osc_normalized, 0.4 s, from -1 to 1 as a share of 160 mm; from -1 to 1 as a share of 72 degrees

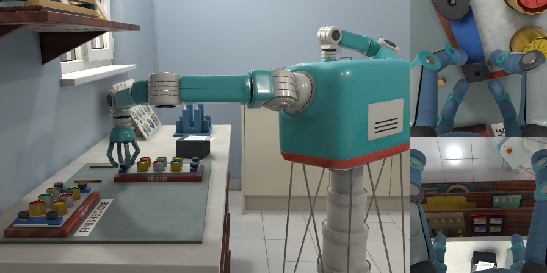R 281 -266 257, 0 0 -100, 0 100 0, 126, tips 0 -73 123, 72 0 123, 0 72 123, -72 0 123. L 513 519 65, 0 0 -100, -21 -98 0, 37, tips 0 26 123, 25 0 123, 0 -25 122, -25 0 123. Base. Camera -836 1260 457, 76 -62 -20, -63 -77 -2

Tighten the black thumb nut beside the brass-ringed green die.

[0.000, 0.000, 0.000, 0.000, 0.000, 0.000, -1.00, 0.000, 0.000, 0.000, 0.000, 0.000, 0.000, 0.000, 0.000, 0.000, 0.000, 0.000, 0.000, -0.212, -0.228, 0.159, 0.000, -0.001, 0.272, 0.41, 0.000, 0.000, 0.000, 0.000, 0.000, 0.000, 0.000, 0.000, 0.000, 0.000, 0.000, 0.000, 0.000, 0.000, 0.000]
